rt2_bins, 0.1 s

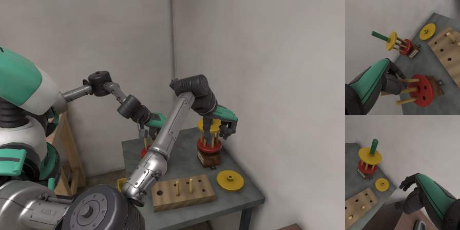R 620 -201 303, 1 0 -100, 99 17 1, 41, tips 15 19 125, 23 74 126, 6 75 125, -10 40 66, -21 39 59. L 507 35 188, 1 35 -94, -100 3 0, 0, tips 15 -35 124, 16 -56 126, 7 -43 71, -10 -40 63, -21 -40 57. Base. Camera 296 -659 687, 32 81 -48, 92 -39 -4

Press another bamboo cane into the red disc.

0 128 128 128 128 128 128 147 128 128 128 128 128 128 128 128 128 128 128 128 128 128 128 128 128 126 128 128 128 255 128 128 128 128 128 128 128 128 128 128 128 128 128 128 128 128 128 128
